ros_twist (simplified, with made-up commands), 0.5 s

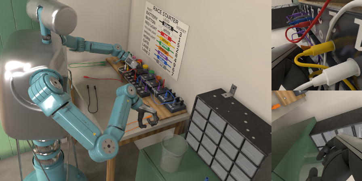R 500 -200 134, 7 -42 -91, 99 16 0, 12, tips 18 28 107, 17 66 108, 6 44 75. L 636 464 59, 80 23 -56, -27 96 0, 0, tips 14 -36 105, 19 -56 107, 6 -44 64. Base. Camera 153 -1061 994, 24 78 -58, 97 -23 9

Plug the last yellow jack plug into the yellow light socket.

right_twist: {linear: {x: 0.000, y: 0.000, z: 0.000}, angular: {x: 0.00, y: 0.00, z: 0.00}}
right_gripper: {position: 0.012}
right_thumb: {thumb_x: 0.000, thumb_y: 0.000, thumb_z: 0.000}
right_index: {index_x: 0.000, index_y: 0.000, index_z: 0.000}
right_middle: {middle_x: 0.000, middle_y: 0.000, middle_z: 0.000}
left_twist: {linear: {x: 0.005, y: 0.003, z: 0.022}, angular: {x: 0.00, y: 0.00, z: 0.00}}
left_gripper: {position: 0.000}
left_thumb: {thumb_x: 0.000, thumb_y: 0.000, thumb_z: 0.000}
left_index: {index_x: 0.000, index_y: 0.000, index_z: 0.000}
left_middle: {middle_x: 0.000, middle_y: -0.002, middle_z: -0.003}
cmd_vel: {linear: {x: 0.000, y: 0.000}, angular: {z: 0.000}}
